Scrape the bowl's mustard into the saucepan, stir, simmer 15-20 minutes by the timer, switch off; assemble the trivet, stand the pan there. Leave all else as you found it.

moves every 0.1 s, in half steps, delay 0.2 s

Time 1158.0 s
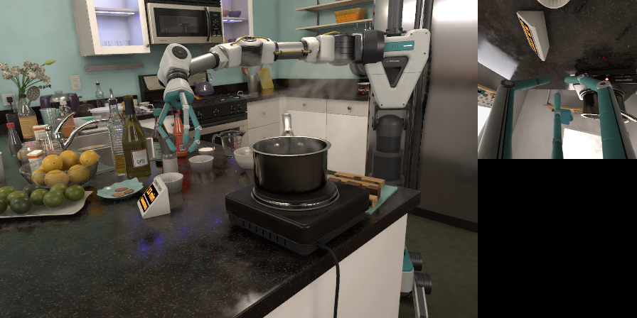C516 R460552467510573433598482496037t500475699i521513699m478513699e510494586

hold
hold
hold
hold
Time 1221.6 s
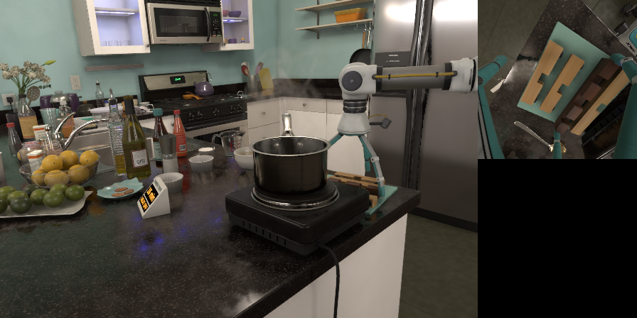C516 R574589479500600500434500425175t500385688i602557686m399557686e645513420

Rm514494506
hold
hold
hold
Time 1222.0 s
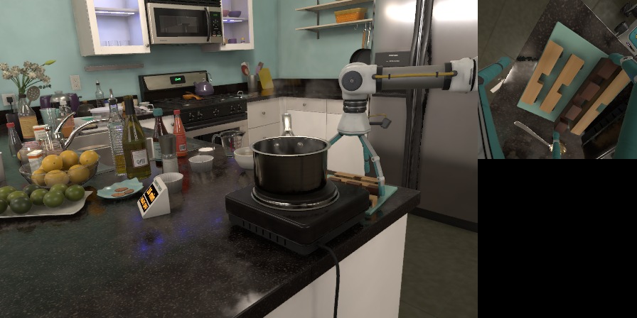C516 R574589479500600500434500425175t500392690i601554686m400554687e645513420

hold
hold
hold
hold
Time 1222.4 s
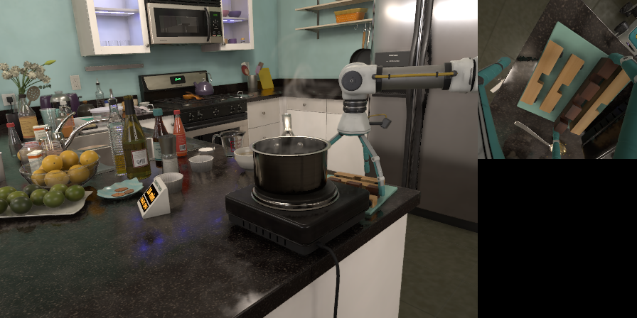C516 R574589479500600500434500425175t500392690i601554686m400554687e645513420

hold
hold
hold
hold
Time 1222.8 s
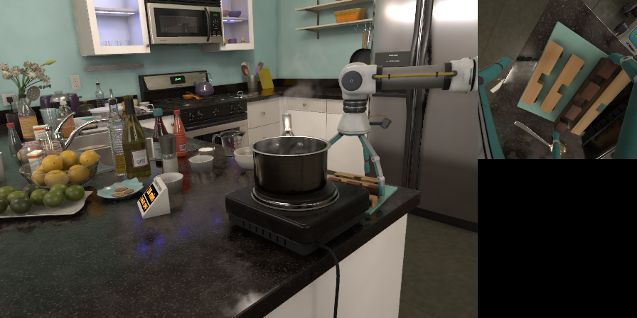C516 R574589479500600500434500425175t500392690i601554686m400554687e645513420

hold
hold
hold
hold
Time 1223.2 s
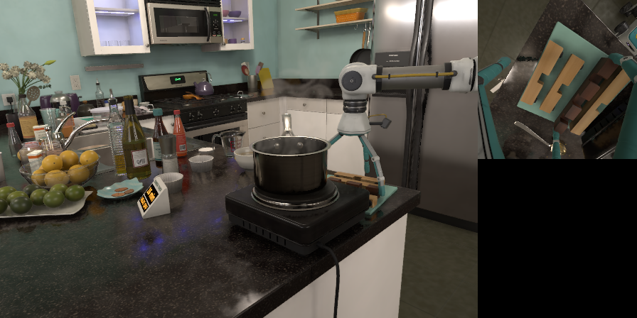C516 R574589479500600500434500425175t500392690i601554686m400554687e645513420

hold
hold
hold
hold
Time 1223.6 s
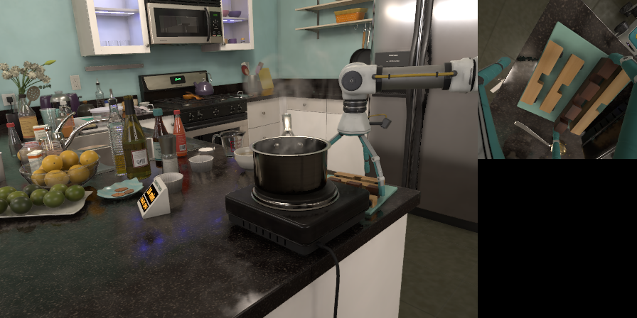C516 R574589479500600500434500425175t500392690i601554686m400554687e645513420

hold
hold
hold
hold
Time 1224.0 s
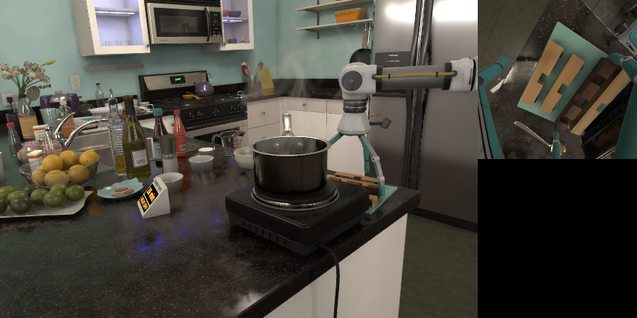C516 R574589479500600500434500425175t500392690i601554686m400554687e645513420

hold
hold
hold
hold
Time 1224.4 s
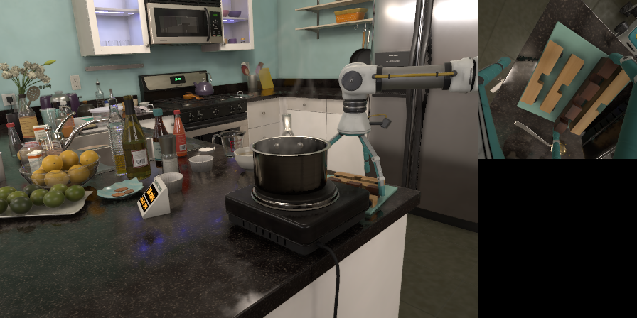C516 R574589479500600500434500425175t500392690i601554686m400554687e645513420

hold
hold
hold
hold
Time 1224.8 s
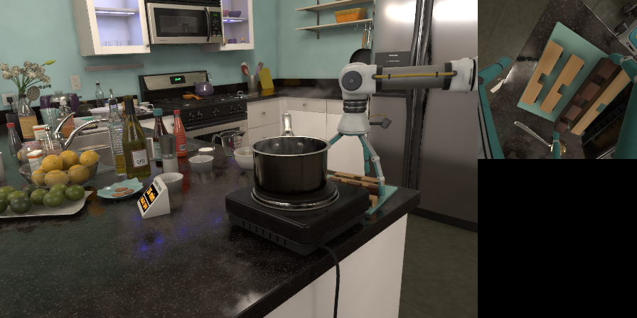C516 R574589479500600500434500425175t500392690i601554686m400554687e645513420

hold
hold
hold
hold
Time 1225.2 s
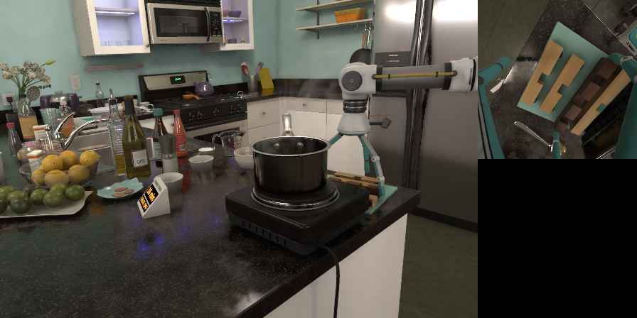C516 R574589479500600500434500425175t500392690i601554686m400554687e645513420

hold
hold
hold
hold
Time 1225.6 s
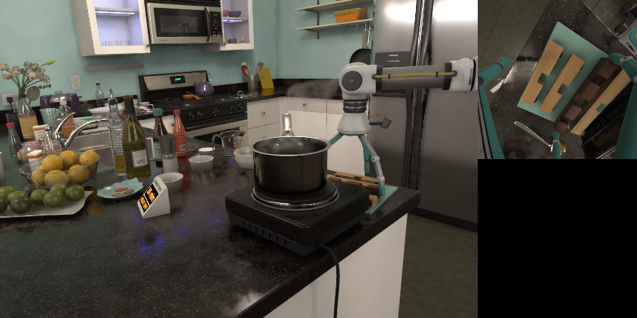C516 R574589479500600500434500425175t500392690i601554686m400554687e645513420

hold
hold
hold
R501496498
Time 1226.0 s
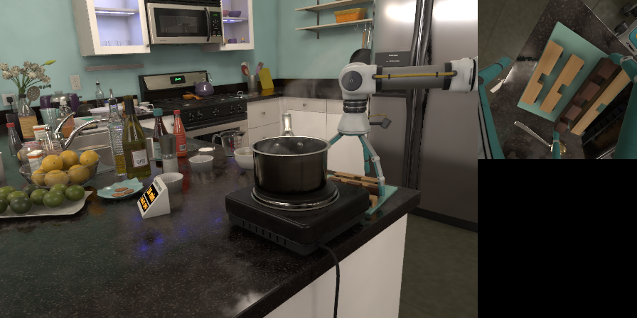C516 R574589479500600500434500425175t500392690i601554686m400554687e645513420

R501488498
R501476498
R501456498
R501440498
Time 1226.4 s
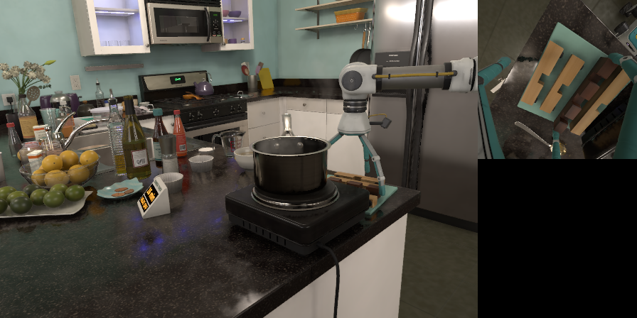C516 R574588479500600500434500425175t500392690i601553686m400553687e645513420

R501440498
R501450498
R501468498
hold
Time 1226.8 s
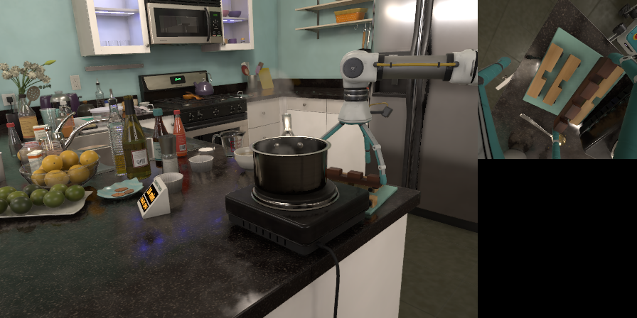C516 R574580479500600500434500425175t500392690i601553686m400553687e646510420

hold
hold
hold
hold
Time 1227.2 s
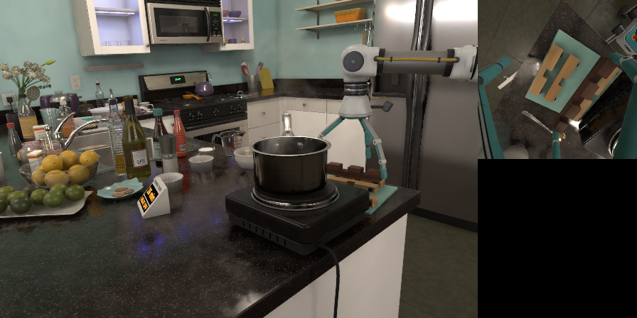C516 R574578479500600500434500425175t500392690i601553686m400553687e646509420

hold
hold
hold
hold
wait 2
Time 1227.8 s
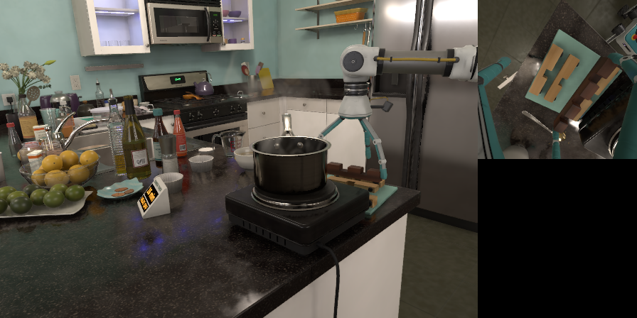C516 R574578479500600500434500425175t500392690i601553686m400553687e645509420

hold
hold
hold
hold
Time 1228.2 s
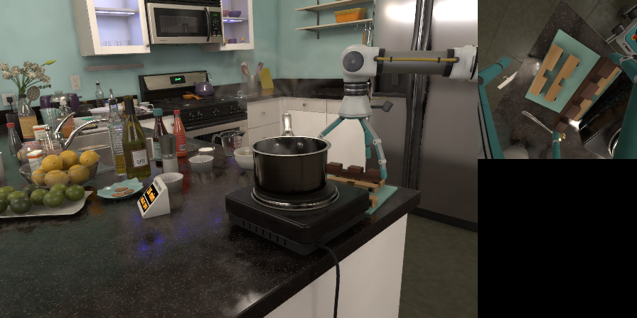C516 R574578479500600500434500425175t500392690i601553686m400553687e645509420

hold
hold
hold
hold
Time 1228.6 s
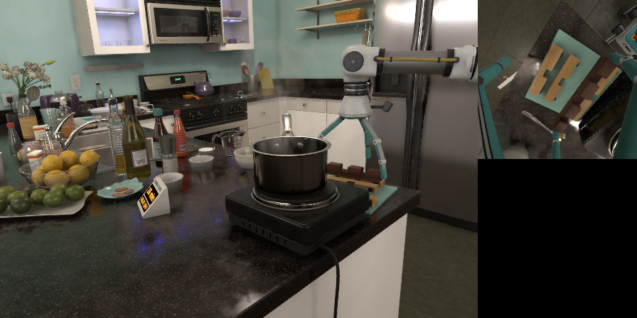C516 R574578479500600500434500425175t500392690i601553686m400553687e645509420

hold
hold
hold
hold
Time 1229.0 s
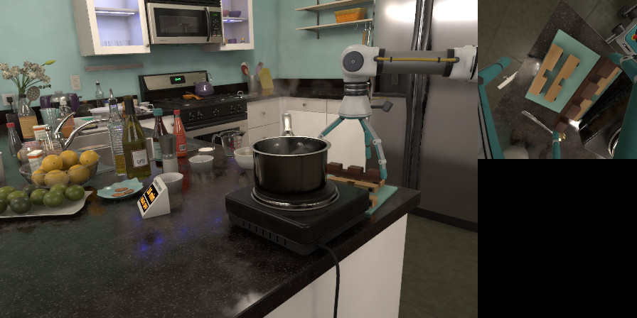C516 R574578479500600500434500425175t500392690i601553686m400553687e645509420

hold
hold
hold
hold
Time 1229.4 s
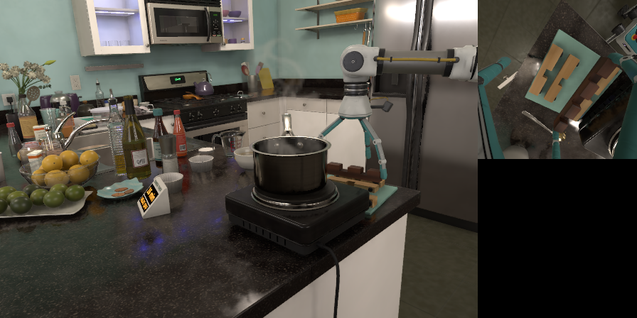C516 R574578479500600500434500425175t500392690i601553686m400553687e645509420

hold
hold
hold
hold
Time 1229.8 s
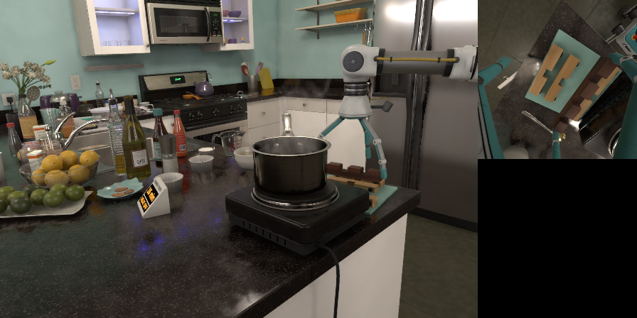C516 R574578479500600500434500425175t500392690i601553686m400553687e645509420

hold
hold
hold
hold
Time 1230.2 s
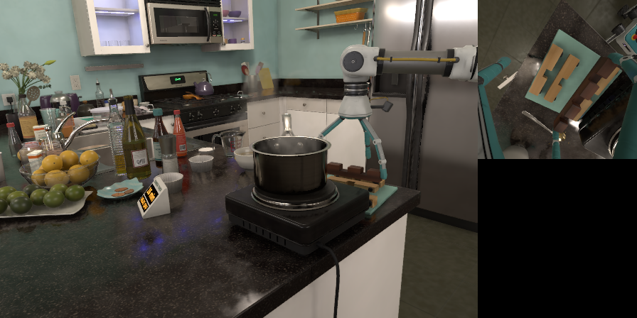C516 R574578479500600500434500425175t500392690i601553686m400553687e645509420

hold
hold
hold
hold
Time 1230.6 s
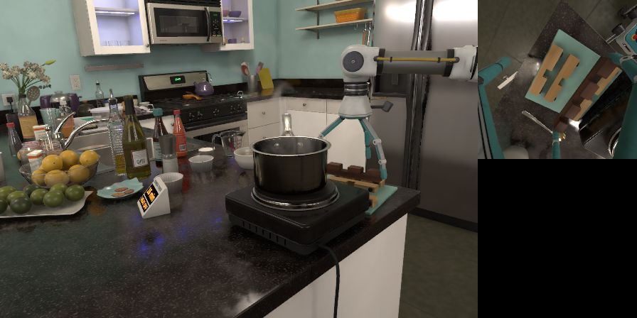C516 R574578479500600500434500425175t500392690i601553686m400553687e645509420

hold
hold
hold
hold
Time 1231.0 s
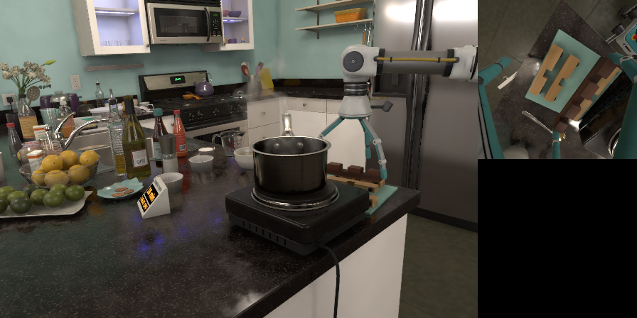C516 R574578479500600500434500425175t500392690i601553686m400553687e645509420

hold
hold
hold
hold
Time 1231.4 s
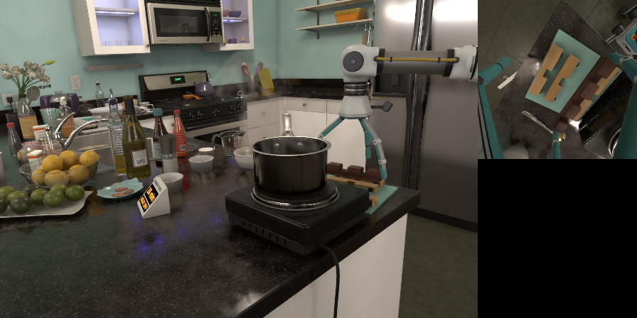C516 R574578479500600500434500425175t500392690i601553686m400553687e645509420

hold
hold
hold
hold
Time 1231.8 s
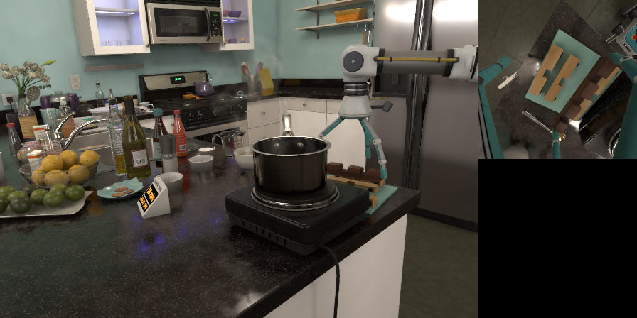C516 R574578479500600500434500425175t500392690i601553686m400553687e645509420

hold
hold
hold
hold
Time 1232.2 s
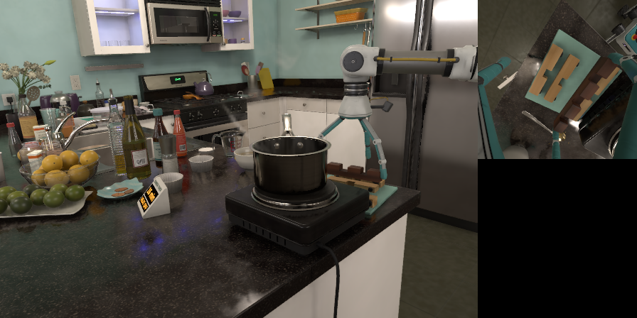C516 R574578479500600500434500425175t500392690i601553686m400553687e645509420

hold
hold
hold
hold
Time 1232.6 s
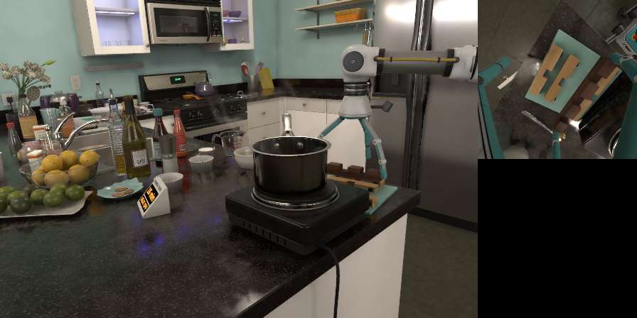C516 R574578479500600500434500425175t500392690i601553686m400553687e645509420

hold
hold
hold
hold
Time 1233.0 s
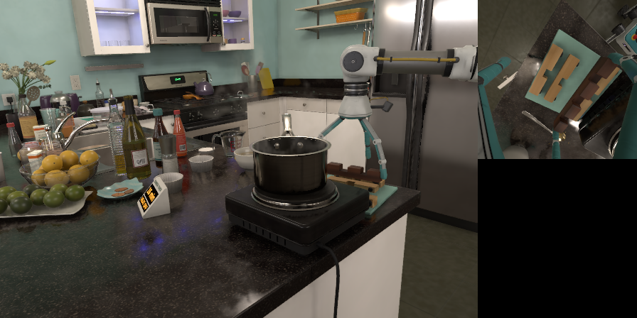C516 R574578479500600500434500425175t500392690i601553686m400553687e645509420

hold
hold
hold
hold
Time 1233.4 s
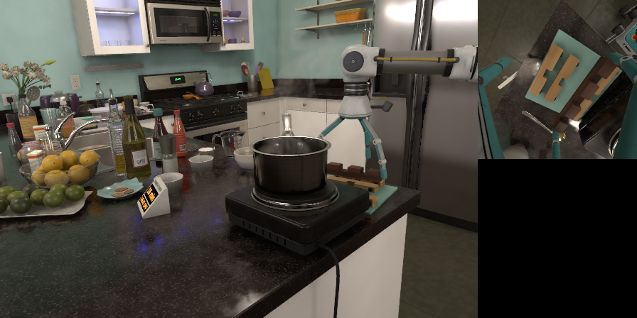C516 R574578479500600500434500425175t500392690i601553686m400553687e645509420

hold
hold
hold
hold
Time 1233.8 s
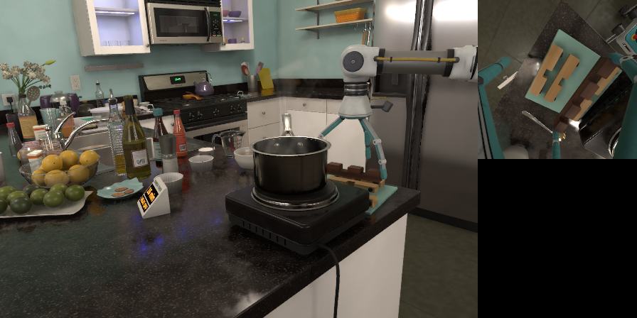C516 R574578479500600500434500425175t500392690i601553686m400553687e645509420

hold
hold
hold
hold
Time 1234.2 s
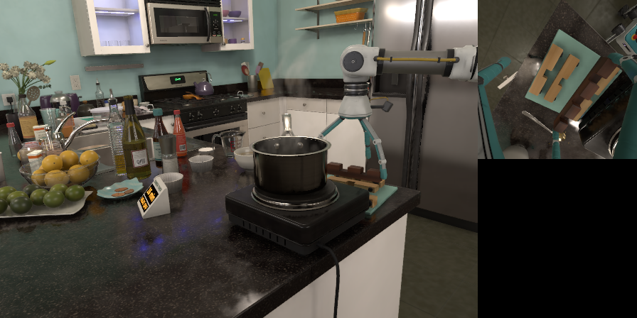C516 R574578479500600500434500425175t500392690i601553686m400553687e645509420

hold
hold
hold
hold
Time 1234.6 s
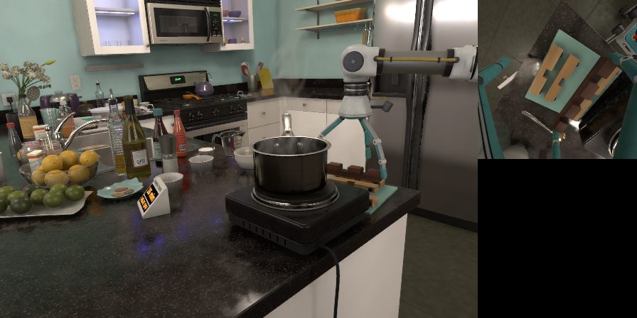C516 R574578479500600500434500425175t500392690i601553686m400553687e645509420

hold
hold
hold
hold
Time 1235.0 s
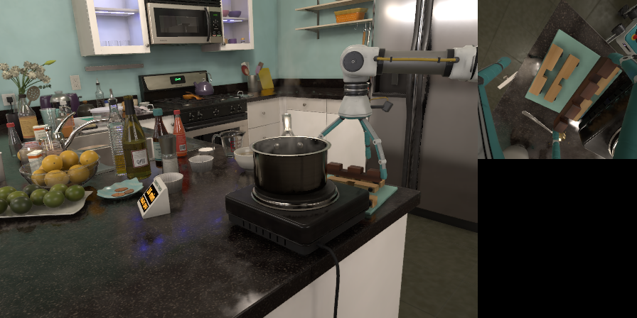C516 R574578479500600500434500425175t500392690i601553686m400553687e645509420

hold
hold
hold
hold
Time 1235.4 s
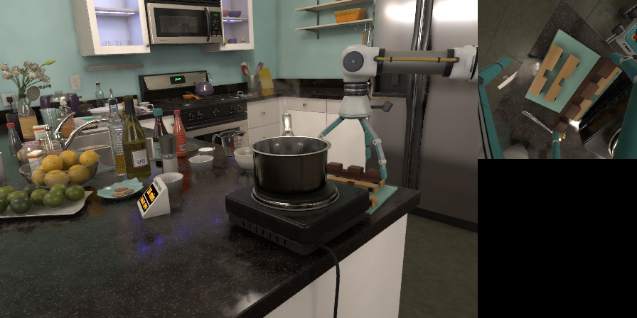C516 R574578479500600500434500425175t500392690i601553686m400553687e645509420

hold
R500480496
R500462496501498503500
R496430494506498507500e520474497
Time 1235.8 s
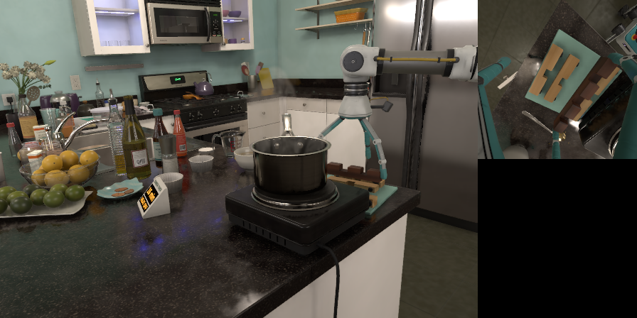C516 R574578479500600500434500425175t500392690i601553686m400553687e645509420

R496406490511496515500e538466496
R491380486520494525500
R488366482527490535500
R484356481531488540500
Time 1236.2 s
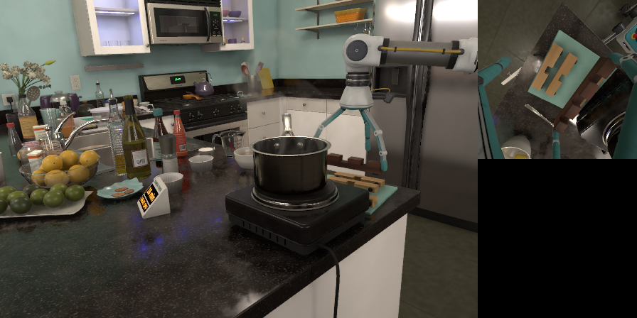C516 R573567479495600504435500424175t500392690i601553686m400553687e651504419

R482356480532488543500
R482360480530490542500
R478368478529490540500
R468386468525490536500
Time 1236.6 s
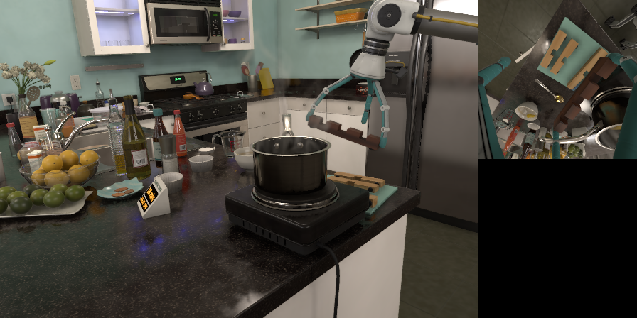C516 R569545478473594520440500420175t500392690i601553686m400553687e665501415

R450408452521492528500e532484485
R426440432514494519500
R409468414
R398486405
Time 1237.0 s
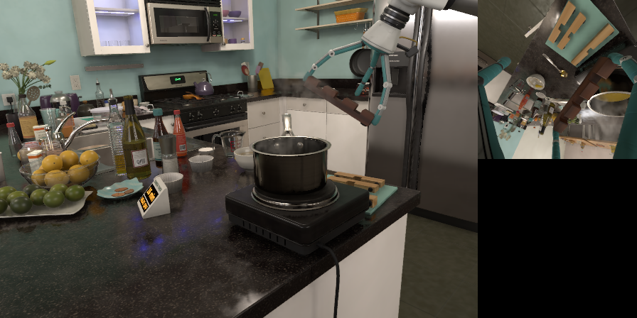C516 R563527473455584531444500417175t500392690i601553686m400553687e671498412

R397496403
R395498402
R394498399
R390498398
